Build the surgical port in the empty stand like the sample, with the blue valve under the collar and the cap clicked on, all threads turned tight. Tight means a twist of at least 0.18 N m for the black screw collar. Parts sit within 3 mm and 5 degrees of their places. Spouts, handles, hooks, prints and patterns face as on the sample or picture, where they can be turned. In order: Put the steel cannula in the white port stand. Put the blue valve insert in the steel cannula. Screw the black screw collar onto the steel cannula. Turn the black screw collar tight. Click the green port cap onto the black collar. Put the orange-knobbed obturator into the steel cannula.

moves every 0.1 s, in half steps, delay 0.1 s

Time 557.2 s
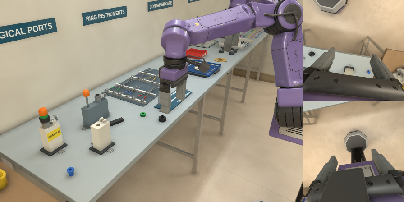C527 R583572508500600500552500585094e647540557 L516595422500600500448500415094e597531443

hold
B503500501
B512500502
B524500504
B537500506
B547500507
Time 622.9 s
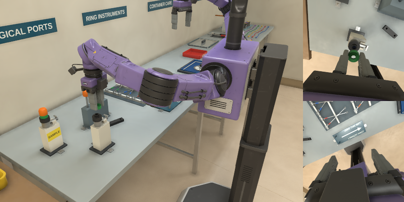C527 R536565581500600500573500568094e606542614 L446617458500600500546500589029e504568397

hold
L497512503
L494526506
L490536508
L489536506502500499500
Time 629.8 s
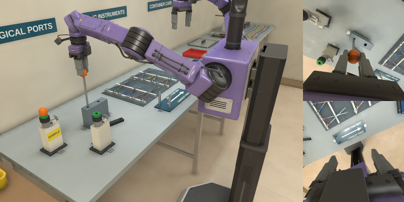C527 R536565581500600500573500568094e606542614 L424595500500600500526500596030e490549446

L558438380
L559444378
L560446380
L560450382
L558454387
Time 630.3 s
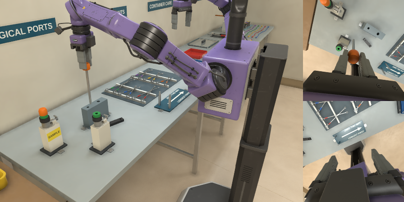C527 R536565580500600500573500568094e606542614 L436581475499600500526500596030e501544421

L549468404
L535482428e528518443
L521498460e514516464
L507506483
hold
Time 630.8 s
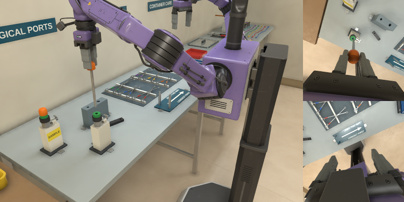C527 R537565580500600500573500568094e606542614 L444576459500600500527500596030e507546409

hold
hold
hold
hold
hold
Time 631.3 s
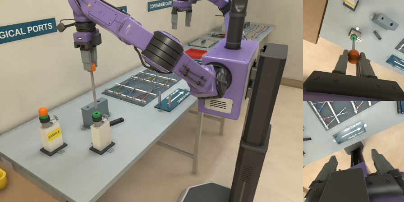C527 R536565580500600500573500568094e606542614 L444577458500600500526500596030e507547409

L501508502
L501516502
L501524502
L501526502
L501526502
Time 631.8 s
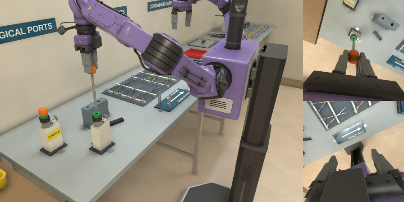C527 R536565581500600500573500568094e606542614 L444580459500600500527500596030e506549408

L500524500
L500524500
L500524500
hold
L500514500
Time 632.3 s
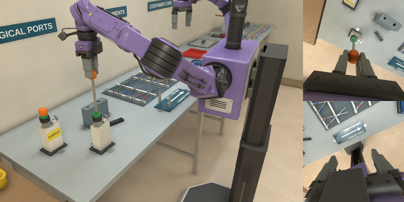C527 R537565581500600500573500568094e606542614 L444585459500600500526501596030e506551406

hold
hold
hold
L501516502e494518494
L500534500e487532487
L500564500e485546480
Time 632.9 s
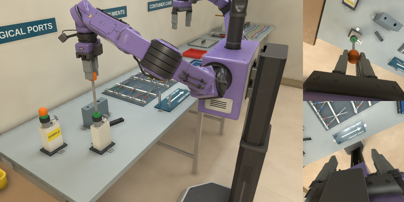C527 R537565581500600500573500568094e606542614 L444587459499600499527501596030e505553405

L500590500e488552475
L500606500e489554474
L500612500e492554475
L500612500e491552480
L500610500
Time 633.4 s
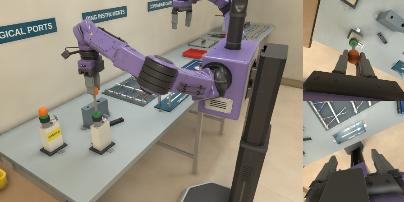C527 R537565581500600500573500568094e606542614 L444603459500600500526501596030e503562401

L500594500
L502574499
L503554501
L503540501
hold
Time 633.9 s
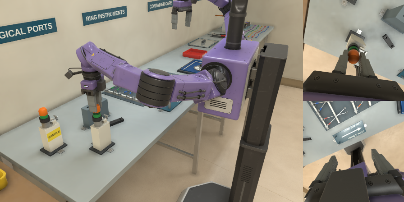C527 R536565581500600500573500568094e607542614 L444621459500600500526500596030e502569398

L502514499
hold
hold
L500506500
L500502500499500498518
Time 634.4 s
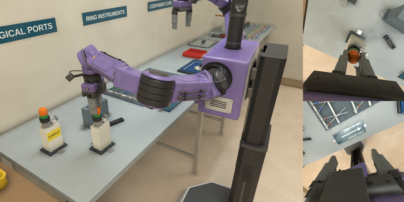C527 R537565581500600500573500568094e606542614 L444622459499600500526500596030e502570398

hold
L500498500
hold
L503494501
L502484499
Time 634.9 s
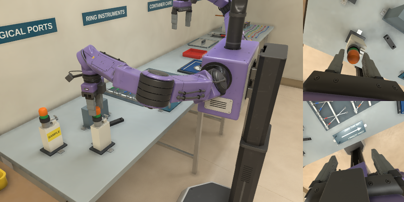C527 R536565581500600500573500568094e606542614 L444622459500600499526501596048e502569398

L502468499
L508438499
L523414499500500500540
L555408495500500500540e522496482
L585418491500500500531e527526466
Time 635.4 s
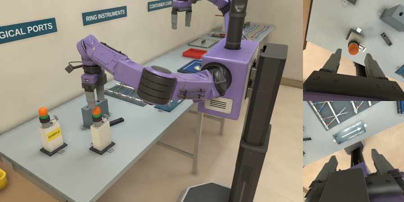C527 R536565581500600500573500568094e606542614 L448610459500600500526500596089e504566398

L604434490e525548460
L605446487e521552466
L585460489e515540476
L561472493e510524486
L535486497e504512494
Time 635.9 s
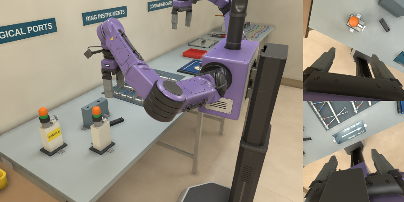C527 R536565580500600500573500568094e606542614 L467598457499600500526500596093e508575391

L516494499
hold
hold
hold
hold
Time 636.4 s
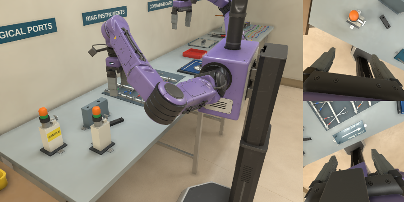C527 R536565581500600500573500568094e606542614 L469597456500600500526500596093e509576391

hold
hold
hold
hold
hold
